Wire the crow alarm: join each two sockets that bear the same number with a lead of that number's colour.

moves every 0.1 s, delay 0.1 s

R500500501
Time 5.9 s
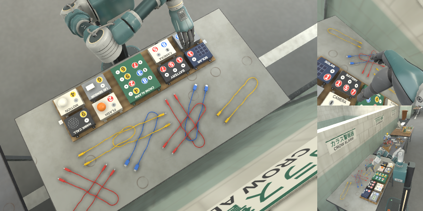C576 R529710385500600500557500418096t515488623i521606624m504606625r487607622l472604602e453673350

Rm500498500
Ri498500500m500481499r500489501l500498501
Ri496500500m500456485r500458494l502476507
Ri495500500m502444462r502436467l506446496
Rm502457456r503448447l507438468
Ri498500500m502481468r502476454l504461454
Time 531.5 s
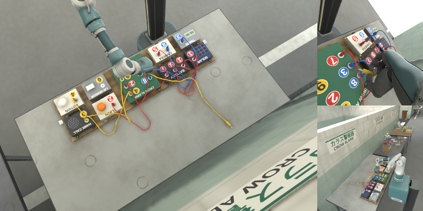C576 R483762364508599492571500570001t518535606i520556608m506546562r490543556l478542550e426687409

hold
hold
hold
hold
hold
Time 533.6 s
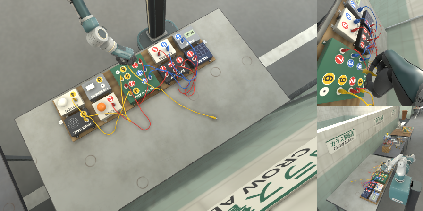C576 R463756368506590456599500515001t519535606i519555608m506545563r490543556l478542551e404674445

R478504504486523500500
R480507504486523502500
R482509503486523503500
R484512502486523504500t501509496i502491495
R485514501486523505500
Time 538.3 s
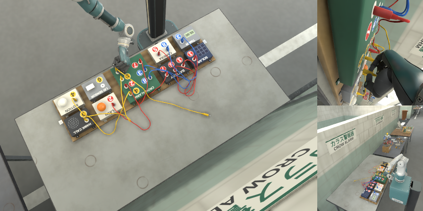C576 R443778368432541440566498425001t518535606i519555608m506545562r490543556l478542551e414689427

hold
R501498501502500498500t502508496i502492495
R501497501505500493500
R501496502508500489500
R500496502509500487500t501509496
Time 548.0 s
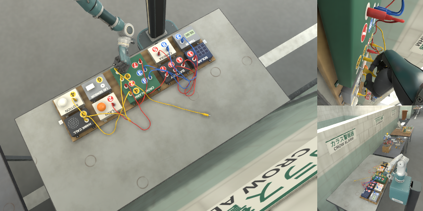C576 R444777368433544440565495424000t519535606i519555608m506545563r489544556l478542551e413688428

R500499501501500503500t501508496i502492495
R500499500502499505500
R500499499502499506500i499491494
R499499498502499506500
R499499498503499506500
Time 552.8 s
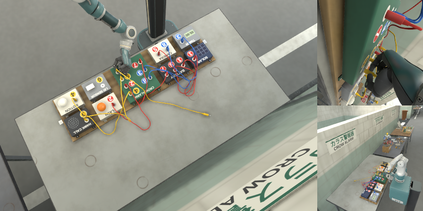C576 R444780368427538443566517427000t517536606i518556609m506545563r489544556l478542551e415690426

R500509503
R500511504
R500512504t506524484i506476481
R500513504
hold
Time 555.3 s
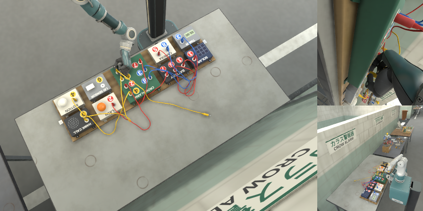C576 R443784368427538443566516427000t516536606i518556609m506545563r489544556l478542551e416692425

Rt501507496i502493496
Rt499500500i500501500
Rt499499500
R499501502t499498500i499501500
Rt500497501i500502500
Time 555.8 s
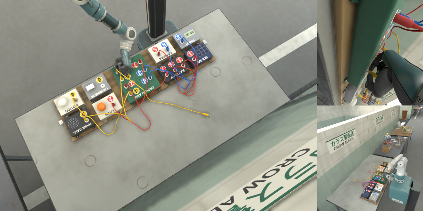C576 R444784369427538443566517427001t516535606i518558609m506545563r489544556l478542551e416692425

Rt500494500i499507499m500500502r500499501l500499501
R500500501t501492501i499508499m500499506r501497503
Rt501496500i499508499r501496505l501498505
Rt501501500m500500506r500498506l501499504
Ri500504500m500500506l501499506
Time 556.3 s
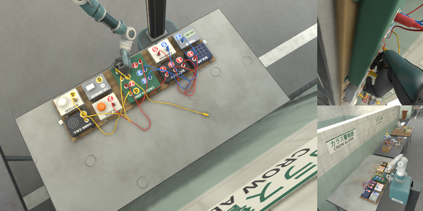C576 R443784369427538443566517427012t516527607i518564607m506544568r490541558l478541552e416692425

R501498500500501498500i500502500r500500503
R501495501499502495500t501501500r500500502l500499504
R501494501498502493500r500500502l500500502
R501494501498502493500i500498501m500500501r500500502l500500501
R501494501499503494500i500497501r500500502
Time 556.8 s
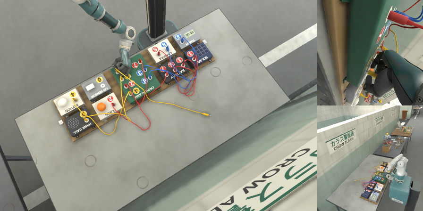C576 R443783369428542445565512425011t517530607i517567607m506544573r490540564l478539559e415690426

R501493501499503494500
R501494501498503493500i500498500
R501494501498502494500
R500496501499501496500
hold
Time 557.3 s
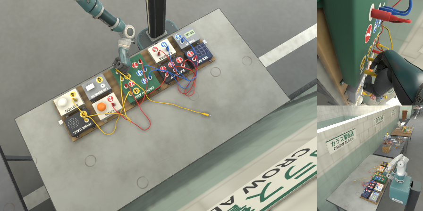C576 R444780369431550447562503422009t518530607i518564608m506544574r490540566l478539559e413688428

hold
hold
Rt500504500i501495500
hold
Ri501495500
Rt500502500i501495500
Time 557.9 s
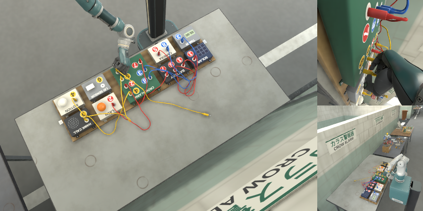C576 R444780369432551447562502422004t518533607i518560608m506544574r490540566l478539559e413687428

Rt500502500i500495500
Ri500495500
Rt500503498i500495497
Rt501514492i503486491m500500497r500501498l501500498
Rt503523484i505478483r500500497
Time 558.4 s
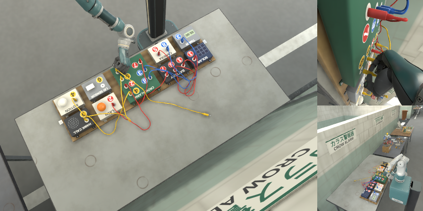C576 R444780369432551447562502422000t518535607i518556609m506544574r490540566l478539559e413687428

Rt504525482i506476481m500500497l501500497
Rt503521486i505479485m500500497r500500497
Rt502517489i504482488m500500497r500500497l501500498
Rt501513492i503485491m500500497l500500498
Rt501513493i503486492m500500497r500500497l500500498
Rm500500497l500500498
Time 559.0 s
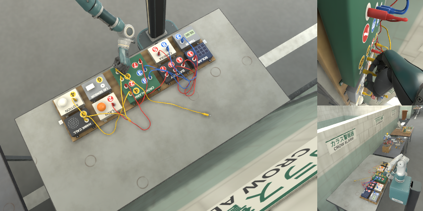C576 R444780369432551447562502422000t518535607i518556609m507544569r490540561l479539555e413687428

Rt502514492i503485490m500500497r500501497l500501498
Rt502513492i503486491m500500497l500501498
R500500501r500501498l500501498
R500501501t501514492i503485490m500501498
R500502502t502517490i504483488r499501499l500501499
R500504502t502519488i504480486
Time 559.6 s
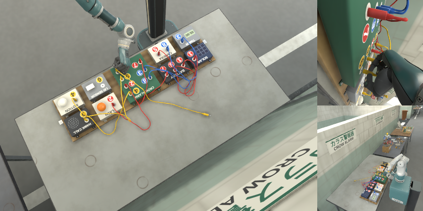C576 R444780369432550447562502422000t518535607i519556609m507544564r490541557l479541552e413687428

R500506502t503521486i505478484r499501499
R500507502t504523484i506477482r500502499
R500507502t505525482i506475479
R501508502t505525483
R501509502
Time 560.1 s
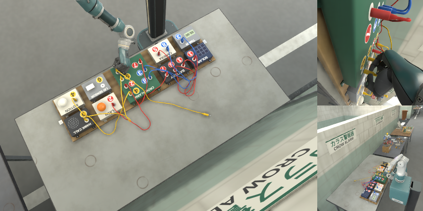C576 R443781369432550447562501422000t516536606i518556609m507545563r490543556l478542551e413688427

R500509502
R500508502
hold
hold
R500504502
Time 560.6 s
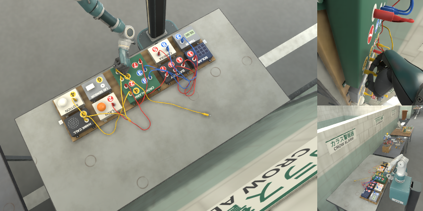C576 R444782369432550447562501422000t515536606i518557609m507545563r490543556l478542551e414689427

R500500502t505519488i505480486
Rt501507497i501492496
Rt500499500i500501500
hold
Rt500498500i500502500
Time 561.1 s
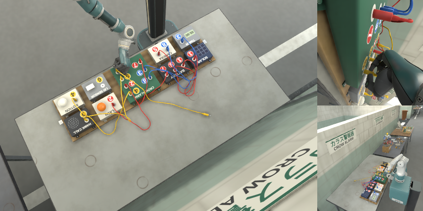C576 R444782369432551447562502422000t516536606i518557609m507545563r490543556l478542551e414689427

R500500501t500497500i500502500
Rt500494501i499507499m500500502r500499501l500499501
Rt501494500i499507498m500499506r500499502l500499504
Rt501497500i499505499r500498506l500499503
Rt502500500i500501500m500500506r500499504l501499506
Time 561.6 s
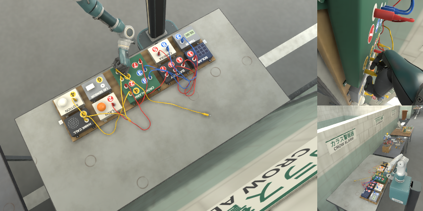C576 R443782369432551447562502422010t516529606i517565608m507544567r490542557l478541553e414689427

R503498502t501499500i500501500m500500506r500497504l501499504
R510493508r500498504l501499504
R517485513500499500500
R514475511501494499500
R507468505502487498500r500501501l500500501
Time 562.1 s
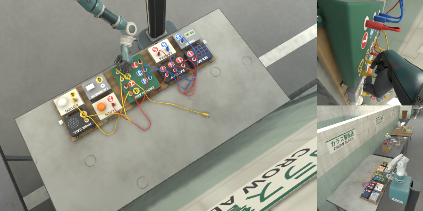C576 R448778372433551446564502423012t517528606i517566608m507544574r490539564l479539559e413688428

R503468501503480496500i500499500r500501501
R504471500506475495500r500501501
R505473500509474494500e485462541
R507473499512475492500r500500501e489466539
R508473500516477492500e493474534
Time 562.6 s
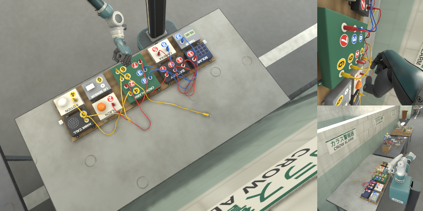C576 R452763372463562431589502454011t517528606i517565608m507544574r490540565l478539560e405669444

R509474500519479493500
R511474498521482493500
R512476497524485494500e503493497
R513477497526488495500e504498488
R514479497527489496500
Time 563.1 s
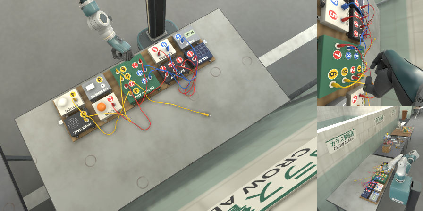C576 R458750372492588452599501487011t517528606i517565608m507544574r490540566l478539560e404658453

R516481497527491497500
R516483498528493498500
R516486499528495499500
R517489499528496500500
R516495500522497500500
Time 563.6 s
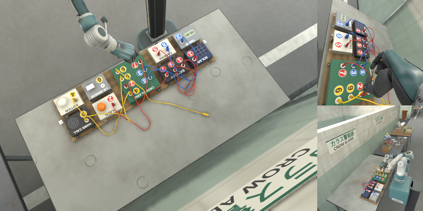C576 R466742372500600500600500501011t517528606i517565608m507544574r490540566l478539560e407666439

R514501500515499500500
hold
R503500502
hold
hold
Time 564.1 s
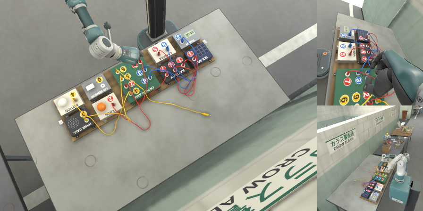C576 R471742372499598518600500502011t517528606i517565608m507544574r490540566l478539560e411677430

R512499497501501500500
R525499493501504500500
R538499489502511500500
R545500486503518500500
R549501484503523499500
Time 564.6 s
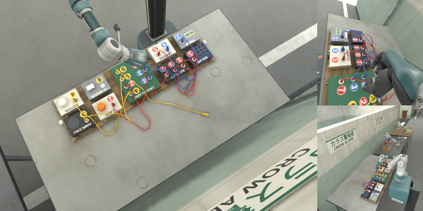C576 R482742368501598521600501491011t517528606i517565608m507544574r490540566l478539560e414683426

R550502484503524499500
R551503485503524498500
R551505485503524498500
R551506484503524498500
R547506485502522498500
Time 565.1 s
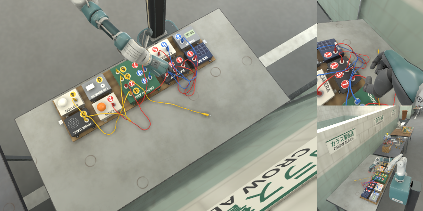C576 R510743359513596525587501450011t517528606i517565608m507544574r490540566l478539560e423695417

R530504492501514498500
R511501499500506499500
hold
R498500502
hold
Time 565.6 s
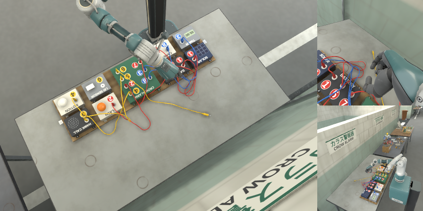C576 R520745356520595524577500436011t517528606i517565608m507544574r490540566l479539560e429700413

hold
R501500501
hold
R500500502
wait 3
B503497500
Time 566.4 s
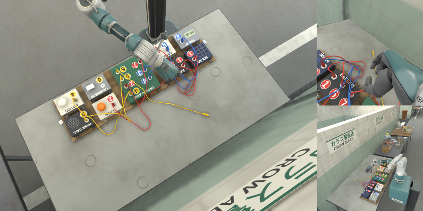C576 R520745356520595524577500436011t517528606i517565608m507544574r490540566l479539560e429700413

B511488500
B521477500
B529469500
B531466500
B528469500
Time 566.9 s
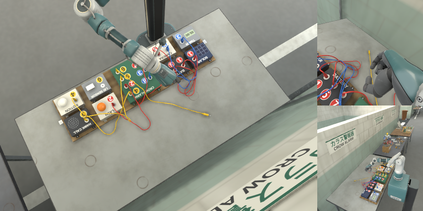C576 R517745346520595524577500436011t517528606i517565608m507544574r490540566l478539560e426700402

B520478500
B509491500
hold
hold
hold
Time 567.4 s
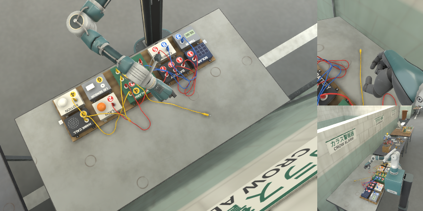C576 R514745332520595524577500436011t517528606i517565608m507544574r490540566l478539560e422700390

hold
hold
hold
hold
hold
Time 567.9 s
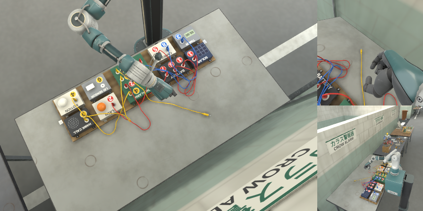C576 R514745333520595524577501436011t517528606i517565608m507544574r490540566l478539560e423700390

R521504495501510499500
R541510487502520498500
R551514484502523497500
R550515484502524496500
R548517486501524496500
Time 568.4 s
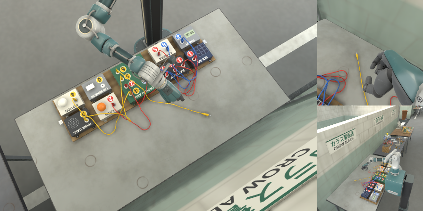C576 R527749328527594522561501421011t517528606i517565608m507544574r490540566l478539560e432706385

R546520487501524496500
R545524487500524496500
R543529488500525496500
R541533489500525496500
R537537490499524496500
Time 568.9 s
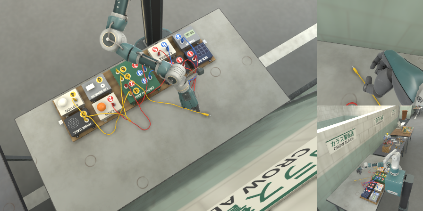C576 R552761320541591510521501402011t517528606i517565608m507544574r490540566l478539560e454719381

R531542492499524496500e548527509
R524545494499524496500e546525513
R516544496498522497500e540522515
R510540499498519497500e534518515
R505531500498513498500
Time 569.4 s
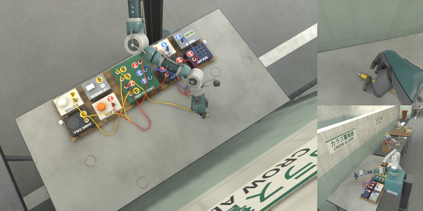C576 R567783315547588491479500402011t517528606i517565608m507544574r490540566l478539560e478733387

R502522501499507499500
R500511501
R500504502500502500500
hold
hold
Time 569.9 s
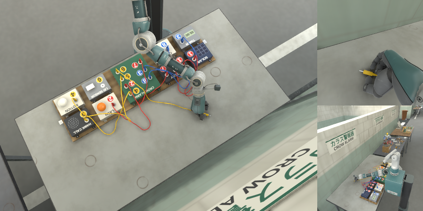C576 R569793314547587483466500406011t517528606i517565608m507544574r490540566l478539560e485737391

hold
hold
R500498502
hold
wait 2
R500499500500499500500
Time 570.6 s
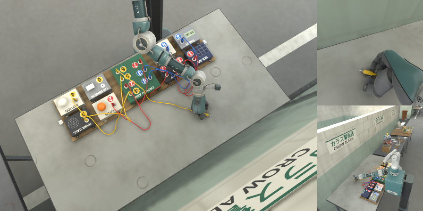C576 R569793314547587483466500406011t517528606i517565608m507544574r490540566l478539560e485737391

R499500498500498500500
R499501496499497500500
R499502496499497500500
R498502496500498500500
R499503498500498500500
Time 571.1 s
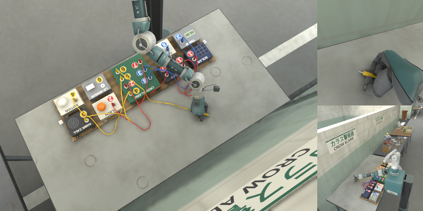C576 R568794312548587485470500405011t517528606i517565608m507544574r490540566l479539560e485736390

R500504500
R501504502
R500504502
R500505502
R500505501
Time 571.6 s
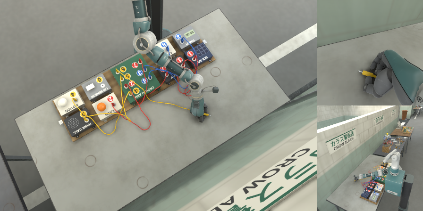C576 R568797312548587485471500404011t517528606i517565608m507544574r490540566l478539560e485736390

R501504501
R501504502
R500504502
R500499501
hold
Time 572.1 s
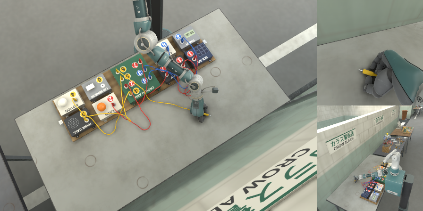C576 R568798312548586485471500404011t517529606i518565608m507544574r490540566l479539560e487737391

R500499501
hold
hold
hold
Rt500501501i500499500
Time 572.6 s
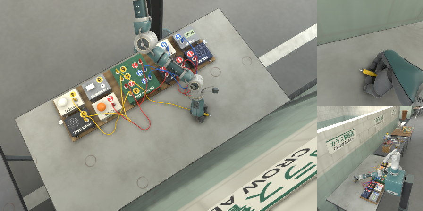C576 R568798312548587485471500404011t517528606i517565608m507544574r490540566l478539560e486737391

Rt500505500i500495500
hold
Ri501495500
Rt500502500i501495500
R500499502i501495500
Rt500502500i500495500
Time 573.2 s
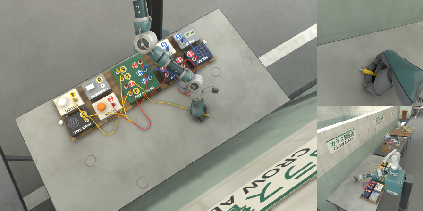C576 R568798312548587485471500404003t517533606i518559608m507544574r490540566l478539560e486737391

Rt500499500i500498499
Rt501507496i502492495m500500499r500501498l500500498
Rt502514492i503486491m500500497r500500497l501500497
Rt502517491i503484490
Rm500500497r500500497l501501497
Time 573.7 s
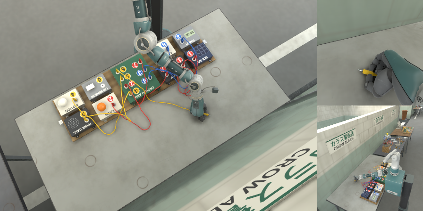C576 R568798312548587485471500404000t518534606i520556607m507544573r490540564l479539558e486737391

Rt501514493i502487492m500500497r500500497
R500498501t501509496i501491495m500500497l500500498
R500495501t501507497i501492496m500500497r500500497l500500498
R500488501m500500497l500500498
R499481502m500500497r500501497l500501498
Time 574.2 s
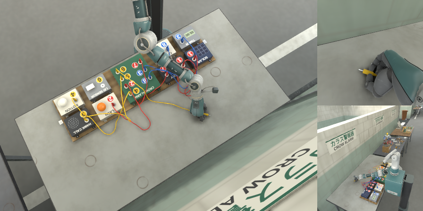C576 R568798312548587485471500404000t517535606i519556608m507544568r490540560l479540555e486737391

R494470503502500506500m500500497l500501498
R487461505504499514500
R479457507506498519500t501509495i502491494m500501498r499501498l500501498
R470461510507497522500t501511494i502489493e487477482
R464465512507496523500t502513493i503487492e484476483
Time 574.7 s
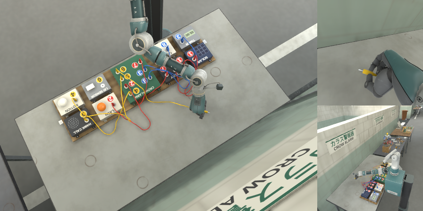C576 R562782314533594490472500404000t517535606i519556608m507544564r490541557l478541552e481732386

R460470513506495523500t502514492i502486491r500502499
R458475513506494522500t503516490i499485489
R456478513505494521500i503484489
R455481514505494521500
R454483515504493521500
